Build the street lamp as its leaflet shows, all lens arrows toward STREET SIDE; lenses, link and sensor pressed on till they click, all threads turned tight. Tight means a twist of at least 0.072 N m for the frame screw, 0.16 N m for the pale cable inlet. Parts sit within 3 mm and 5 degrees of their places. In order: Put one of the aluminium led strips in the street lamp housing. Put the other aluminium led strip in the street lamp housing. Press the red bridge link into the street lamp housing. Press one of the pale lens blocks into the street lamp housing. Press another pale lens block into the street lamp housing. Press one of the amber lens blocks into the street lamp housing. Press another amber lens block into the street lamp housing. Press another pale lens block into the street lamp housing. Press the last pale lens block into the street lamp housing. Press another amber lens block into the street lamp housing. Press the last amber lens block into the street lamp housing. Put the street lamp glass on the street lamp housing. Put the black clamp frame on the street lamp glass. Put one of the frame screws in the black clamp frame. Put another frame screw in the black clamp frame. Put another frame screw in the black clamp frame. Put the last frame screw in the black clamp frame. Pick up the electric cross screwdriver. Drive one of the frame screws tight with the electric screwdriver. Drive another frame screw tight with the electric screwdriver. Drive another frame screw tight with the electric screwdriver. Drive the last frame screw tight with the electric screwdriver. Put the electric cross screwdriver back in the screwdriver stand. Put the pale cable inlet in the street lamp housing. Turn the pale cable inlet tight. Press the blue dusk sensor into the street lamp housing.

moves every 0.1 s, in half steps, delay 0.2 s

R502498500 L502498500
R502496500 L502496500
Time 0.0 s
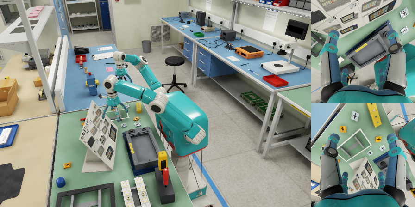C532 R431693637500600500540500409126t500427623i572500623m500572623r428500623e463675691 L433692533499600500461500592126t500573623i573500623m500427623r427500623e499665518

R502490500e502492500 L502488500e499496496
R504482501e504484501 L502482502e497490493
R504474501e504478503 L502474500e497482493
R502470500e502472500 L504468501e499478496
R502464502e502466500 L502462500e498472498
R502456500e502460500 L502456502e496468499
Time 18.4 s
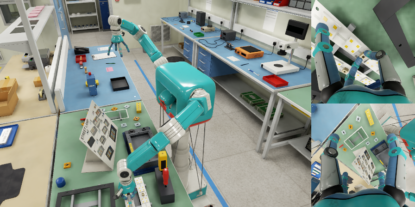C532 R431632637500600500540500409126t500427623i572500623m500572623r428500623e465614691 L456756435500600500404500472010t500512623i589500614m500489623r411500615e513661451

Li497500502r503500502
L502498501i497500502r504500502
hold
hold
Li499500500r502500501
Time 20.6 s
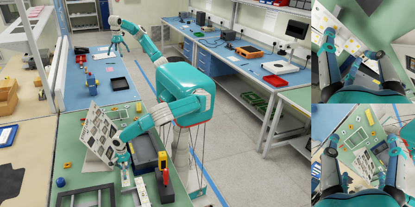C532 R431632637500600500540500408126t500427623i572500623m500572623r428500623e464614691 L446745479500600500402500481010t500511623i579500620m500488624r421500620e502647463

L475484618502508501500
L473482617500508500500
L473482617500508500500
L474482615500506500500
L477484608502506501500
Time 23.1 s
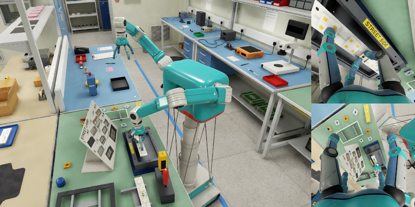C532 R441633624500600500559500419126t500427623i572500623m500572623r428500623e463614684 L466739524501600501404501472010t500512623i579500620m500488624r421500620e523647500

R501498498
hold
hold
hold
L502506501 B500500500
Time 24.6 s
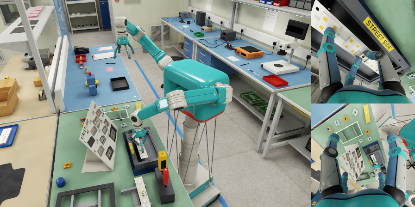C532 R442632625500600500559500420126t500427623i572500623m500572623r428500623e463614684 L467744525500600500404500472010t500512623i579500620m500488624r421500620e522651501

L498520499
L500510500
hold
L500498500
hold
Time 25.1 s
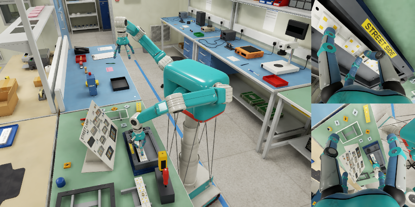C532 R442632625500600500559500420126t500427623i572500623m500572623r428500623e463614684 L466750524500600500404500472010t500512623i579500620m500488624r421500620e521656501

hold
L502500501500502500500
L502504501
L502508501
L500508500
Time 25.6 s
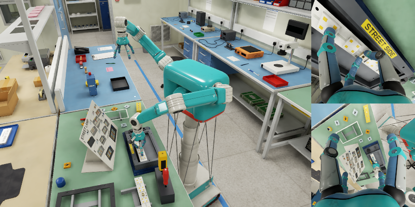C532 R442632625500600500559500420126t500427623i572500623m500572623r428500623e463614684 L466750524500600500404500472010t500512623i579500620m500488624r421500620e521657501

L502508501
L502508501
hold
hold
hold
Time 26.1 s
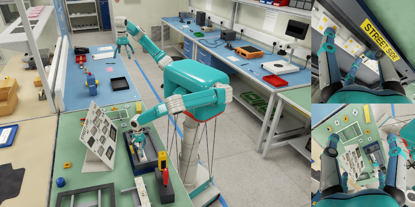C532 R442632625500600500559500420126t500427623i572500623m500572623r428500623e463614684 L465753524500600500404500472009t500511623i579500620m500488623r421500620e521659502

hold
hold
hold
hold
hold
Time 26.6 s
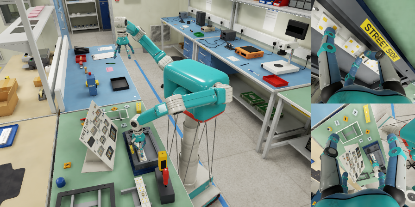C532 R442632625500600500559500420126t500427623i572500623m500572623r428500623e463614684 L465753524500600500404500473009t500511623i579500620m500489623r421500620e521659502

Lt500497499m500507497
Lt500499499m500502499
Lt500501500m500499500
Lt500502500m500497500
Lt500504500m500496500
Lt500504500m500496500
Lt500504500m500496500
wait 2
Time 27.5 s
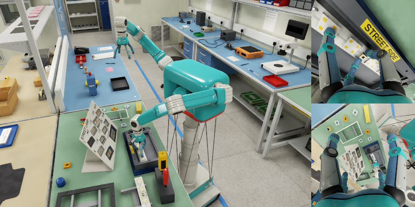C532 R442632625500600500559500420126t500427623i572500623m500572623r428500623e463614684 L465753524500600500404500473017t500515623i579500620m500485623r421500620e521659502

hold
hold
hold
L502488501
L502480501
L500470500i507500496r493500496
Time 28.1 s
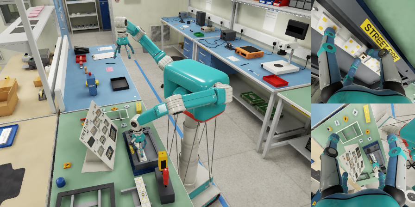C532 R442632625500600500559500420126t500427623i572500623m500572623r428500623e463614684 L465753524500600500404500473021t500517623i579500620m500483623r421500620e521659502

L504462498500498500500i511500493r489500493
L520460492500490500500i511500493r489500493
L543466484500480500500i511500492r490500493
L572474468500466500500r492500494
L595482458500454500500i505500496
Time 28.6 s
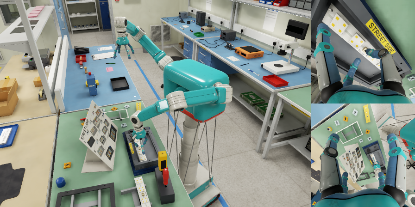C532 R442632625500600500559500420126t500427623i572500623m500572623r428500623e463614684 L468745523500600500405500468022t500518623i589500614m500482623r411500614e522652500

L607488454500448500500
L610488454500448500500i502500498r498500498
L610488454498448499500i501500499
L609488455500448497500e562462451
L609488455501448498500e582490424
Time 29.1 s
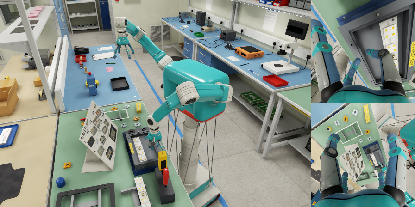C532 R442632625500600500559500420126t500427623i572500623m500572623r428500623e463614684 L494741511499600500427499431022t500518623i596500609m500482623r405500609e534635489

L610490454501448498500e603506409
L610490454501448498500e617522410
L609488455500448497500e634536414
L602488458498448499500e643542428
L597490459498452499500e636532453
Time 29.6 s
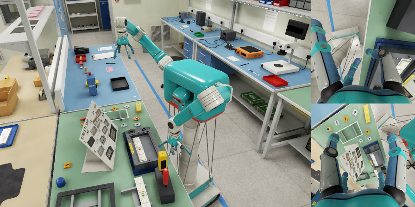C532 R442632625500600500559500420126t500427623i572500623m500572623r428500623e463614684 L523739499500600501468500405022t500518623i596500609m500482623r404500608e558632471

L579492466500462500500e608514477
L556492477500474500500e579510490
L530494490498486499500e544508494
hold
L500498500
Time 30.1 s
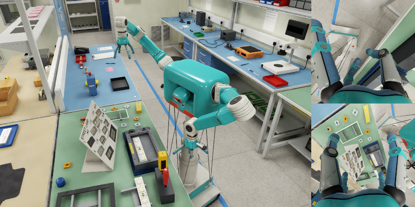C532 R442632625500600500559500420126t500427623i572500623m500572623r428500623e463614684 L543737490499600500502500400022t500518623i596500609m500482623r404500608e590638459

hold
hold
hold
B500500498
B500500494
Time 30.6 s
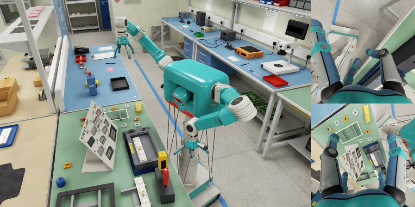C532 R442632625500600500559500420126t500427623i572500623m500572623r428500623e463614684 L544737490500600499503499400022t500518623i596500609m500482623r404500608e591639459

B501500486
B502500477
B502499470
R502498504 B503498464
B503497457
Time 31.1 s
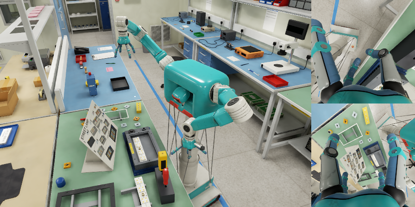C532 R444632630500600500556500417126t500427623i572500623m500572623r428500623e466614687 L539737490499600499498499400022t500518623i596500609m500482623r404500608e587639458

B504496451
L499498502 B504495445
B505493441
R499498502 B505492437
B506490435
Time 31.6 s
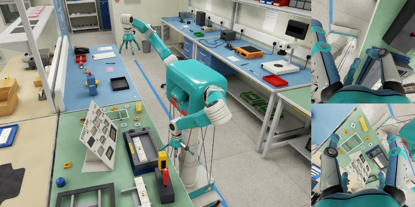C532 R450632645500600500542500409126t500427623i572500623m500572623r428500623e482614699 L522737492499600500483499402022t500518623i596500609m500482623r404500608e562639453

B505488433
B505486431
R502498500 B505484429
B506482425
B506480424
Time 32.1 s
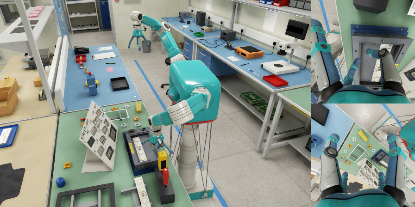C532 R466632672500600500514500401126t500427623i572500623m500572623r428500623e510614713 L491737504499600500455499411022t500518623i596500609m500482623r404500608e522639454

B507478424
L500498500 B508475424
B509473428
L500498502 B511471434
B511469436
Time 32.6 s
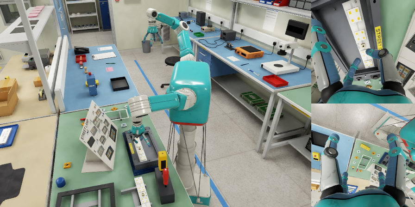C532 R494632693500600500481500402126t500427623i572500623m500572623r428500623e547614718 L463737527499600500429499430022t500518623i596500609m500482623r404500608e477639469

B511467439
B511465444
B510463448
B509462451
B508460456
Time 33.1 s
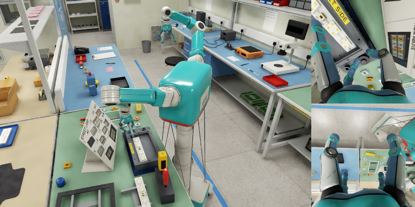C532 R520632705500600500454500411126t500427623i572500623m500572623r428500623e580614713 L443737555499600500411499454022t500518623i596500609m500482623r404500608e439639496

B507458462
R498498501 B506457468
B505455473
L502498499 B504453481
B503452488
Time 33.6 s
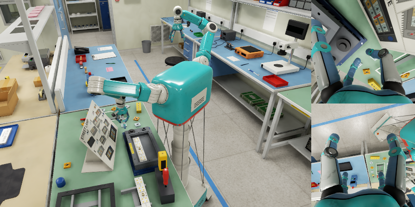C532 R541632709500600500436500423126t500427623i572500623m500572623r428500623e602614703 L433737579499600500403499474022t500518623i596500609m500482623r404500608e416639523

B502451495
B501450500
B500450502
R504496496 B498449505
L503496497 B492449506
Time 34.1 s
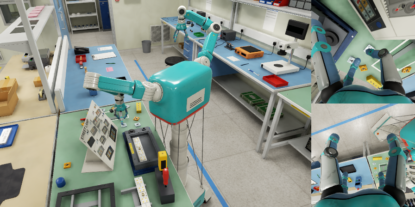C532 R547632710500600500430500429126t500427623i572500623m500572623r428500623e610614698 L430738588499600500402500481022t500518623i596500609m500482623r404500608e407639536

B483450498
B473453481
L506494497500500500500 B465454479
B457455480
B450456482
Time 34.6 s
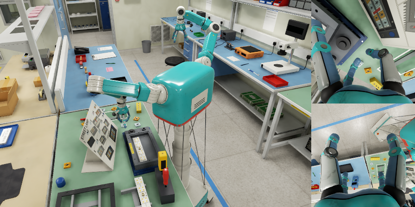C532 R547632706500600500434500425126t500427623i572500623m500572623r428500623e608614698 L437738577500600500403500476022t500518623i596500609m500482623r404500608e416639525

B444457483
B437458484
B432459484
B429461484
B427462485
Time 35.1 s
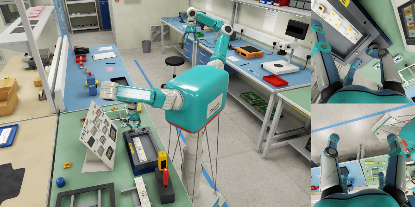C532 R563632690500600500435500424126t500427623i572500623m500572623r428500623e627614682 L455737560500600500403500474022t500518623i596500609m500482623r404500608e437639506

B426463486
R502498499 B426465486
B427466485
B431468485
B435469485
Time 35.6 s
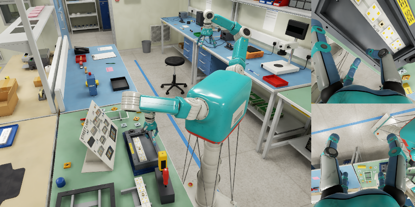C532 R592632663500600500437500422126t500427623i572500623m500572623r428500623e652614660 L488737530500600500404500472022t500518623i596500609m500482623r404500608e467639479

B440470485
L499498498 B447471484
L500498497 B455472483
B462472482
B471473481
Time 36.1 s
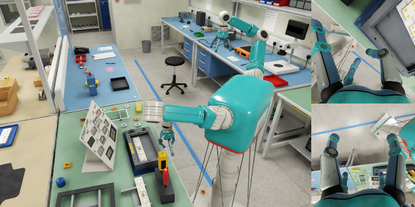C532 R614632644500600500439500421126t500427623i572500623m500572623r428500623e675614642 L511737509500600500405500470022t500518623i596500609m500482623r404500608e493639457

B481473480
hold
hold
hold
hold
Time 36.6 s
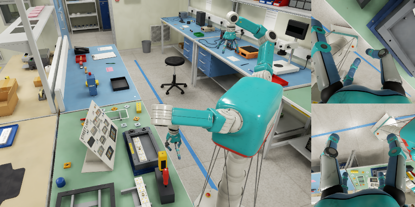C532 R624632638500600500437500422126t500427623i572500623m500572623r428500623e685614634 L519737505500600500404500472022t500518623i596500609m500482623r404500608e502639451

hold
R503496495
hold
hold
hold
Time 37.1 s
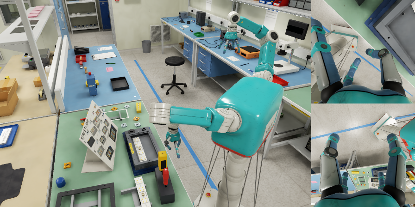C532 R625632638500600500436500423126t500427623i572500623m500572623r428500623e687614632 L518737507500600500404500473022t500518623i596500609m500482623r404500608e500639453

hold
L469498494 B500500500
L433498491e506510466
L403500487e507516458
L388500479
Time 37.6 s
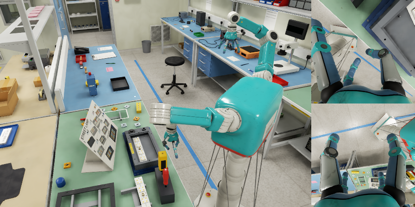C532 R624632639500600500437500423126t500427623i572500623m500572623r428500623e687614633 L514737506500600500404500473022t500518623i596500609m500482623r404500608e500639452

L383498478
L380496481
L378498482
L383498478
L398498455
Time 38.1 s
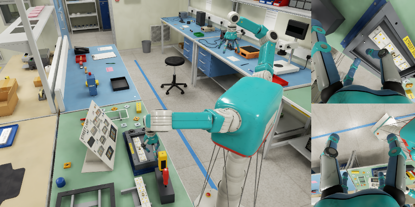C532 R624632639500600500437500423126t500427623i572500623m500572623r428500623e687614633 L483737501500600500404500472022t500518623i596500609m500482623r404500608e501642445

L420498429501498502500
L460496403
L502496387e537490425
L527496379
L533496381
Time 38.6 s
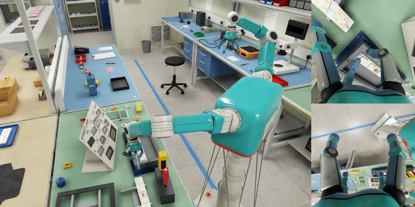C532 R624632639500600500437500423126t500427623i572500623m500572623r428500623e687614632 L463737484500600500404500472022t500518623i596500609m500482623r404500608e503646439

L535498380
L535500382
L534502388
L532510398
L519528432
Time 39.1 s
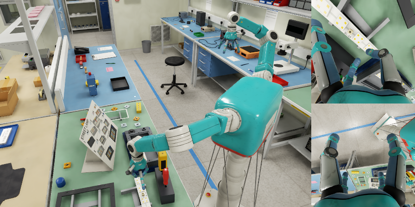C532 R624632638500600500436500423126t500427623i572500623m500572623r428500623e687614632 L472738452500600501404500472022t500518623i596500609m500482623r404500608e518644417

L508542470
L502530493
L500510500
hold
hold
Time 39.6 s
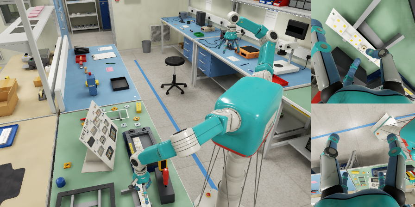C532 R624632639500600500436500423126t500427623i572500623m500572623r428500623e687614632 L475745440500600500404500472022t500518623i596500609m500482623r404500608e523645412

L500524503
L499550506
L499554506497498500500
L500542503
L502524499500500500500
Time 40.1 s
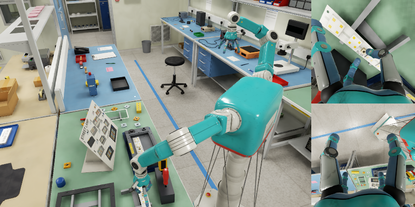C532 R624632638500600500436500423126t500427623i572500623m500572623r428500623e687614632 L475752441500600500404500472022t500518623i596500609m500482623r404500608e520646415

hold
hold
hold
hold
hold
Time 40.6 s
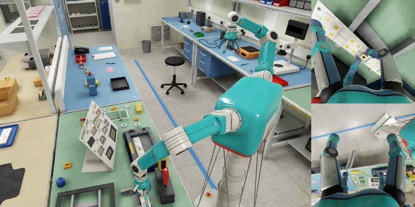C532 R624632638500600500436500423126t500427623i572500623m500572623r428500623e687614632 L475757441500600500404500471022t500518623i596500609m500482623r404500608e516648418

hold
hold
Lt500495500m500506500
hold
Lt500495500
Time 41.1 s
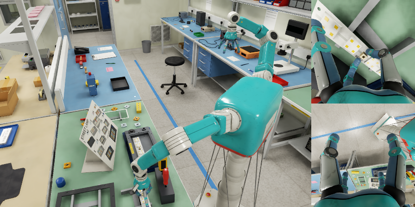C532 R624632638500600500436500423126t500427623i572500623m500572623r428500623e687614632 L475757441500600500404500471022t500518623i596500609m500482623r404500608e516648418

Lt500495500m500506500
Lm500506500
L502500499t500498499m500504498
Lt500494496i497500503m500509494r503500503
Li495500504m500509494r505500504
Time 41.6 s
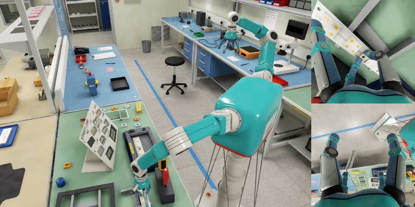C532 R624632638500600500436500423126t500427623i572500623m500572623r428500623e687614632 L475757441500600500404500471011t500512624i596500609m500488625r404500608e516648418

Lt500492496m500510495r505500504
L500498500i495500504r505500504
Lt500493497i495500504r505500504
Li495500504r505500504
Li494500504r506500504
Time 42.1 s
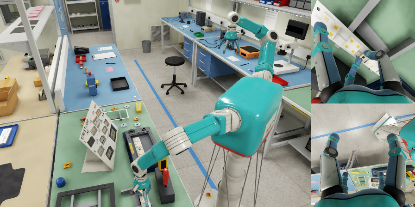C532 R624632638500600500436500423126t500427623i572500623m500572623r428500623e687614632 L475757441500600500404500471009t500512623i591500613m500489623r409500613e516648418

Li496500502r505500504
hold
L500496500i497500502r503500502
L502492499i495500503r499500499
L502486499
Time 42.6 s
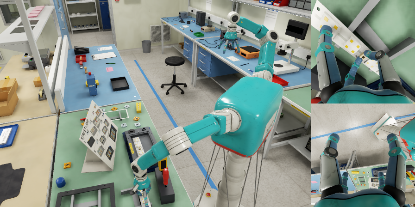C532 R624632638500600500436500423126t500427623i572500623m500572623r428500623e687614632 L475757441500600500404500471010t500512623i584500617m500489624r415500618e516648418

L500480500i497500501m500511495r499500499
L504464505500502500500r502500501
L509442514500508500500
L514422530500516500500r503500502
L520410551500526500500
